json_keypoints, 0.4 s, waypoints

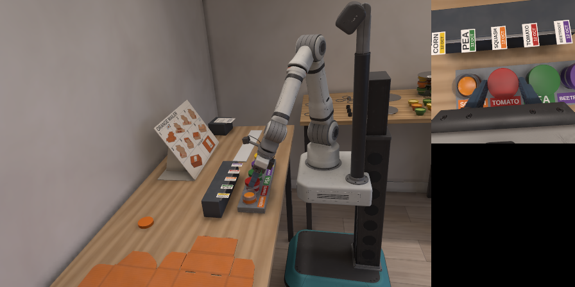R 319 351 75, 44 2 -90, 3 -100 -1, 58. Base. Camera 47 1439 730, 32 -86 -39, -95 -29 -13
{"arm": {"points": [266.0, 348.8, 183.1, 317.6, 390.1, 75.5, 319.9, 311.9, 75.1]}, "base": [0.0, 0.0, 0.000]}

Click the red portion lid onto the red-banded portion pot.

{"arm": {"points": [268.5, 348.9, 166.8, 320.3, 385.3, 59.2, 322.3, 316.8, 58.8]}, "base": [0.4, 0.0, -0.001]}
